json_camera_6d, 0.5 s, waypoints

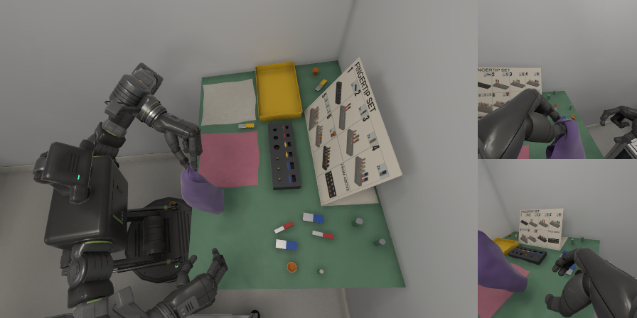R -86 246 574, 6 -32 94, 97 -21 -13, 42, tips 15 18 124, 24 75 125, 7 75 125, -10 40 66, -22 39 60. L -116 16 569, 22 93 29, -96 17 21, 0, tips 15 -39 126, 16 -53 126, 6 -45 63, -10 -43 56, -22 -42 51. Base. Camera 846, -14 -44 -89
{"right": {"position": [-0.086, 0.246, 0.574], "rotation": [-0.243, -0.922, -0.302, 0.968, -0.212, -0.132], "gripper": 0.042, "thumb": [0.015, 0.018, 0.124], "index": [0.024, 0.075, 0.125], "middle": [0.007, 0.075, 0.125], "ring": [-0.010, 0.040, 0.066], "little": [-0.022, 0.039, 0.060]}, "left": {"position": [-0.116, 0.016, 0.569], "rotation": [-0.152, 0.324, -0.934, -0.962, 0.167, 0.214], "gripper": 0.000, "thumb": [0.015, -0.039, 0.126], "index": [0.016, -0.053, 0.126], "middle": [0.006, -0.045, 0.063], "ring": [-0.010, -0.043, 0.056], "little": [-0.022, -0.042, 0.051]}, "base": [0.000, 0.000, 0.000]}

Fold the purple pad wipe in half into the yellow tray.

{"right": {"position": [-0.080, 0.259, 0.568], "rotation": [-0.238, -0.932, -0.273, 0.970, -0.214, -0.113], "gripper": 0.041, "thumb": [0.015, 0.018, 0.124], "index": [0.024, 0.075, 0.125], "middle": [0.006, 0.075, 0.125], "ring": [-0.010, 0.040, 0.065], "little": [-0.021, 0.039, 0.059]}, "left": {"position": [-0.109, 0.023, 0.585], "rotation": [-0.152, 0.324, -0.934, -0.963, 0.166, 0.214], "gripper": 0.000, "thumb": [0.017, -0.056, 0.120], "index": [0.019, -0.037, 0.120], "middle": [0.006, -0.045, 0.062], "ring": [-0.010, -0.043, 0.056], "little": [-0.022, -0.042, 0.051]}, "base": [-0.001, 0.000, 0.000]}
